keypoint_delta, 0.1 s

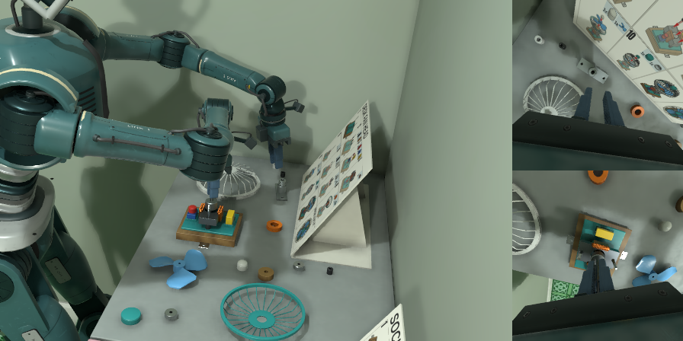R -44 773 1354, 0 100 0, 37 0 -93, 7. L 115 771 1536, 16 98 7, 38 0 -93, 22. Base. Camera 882, 4 46 89, 100 -8 0

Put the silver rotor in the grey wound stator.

R500505501503501491498501504 B500500500
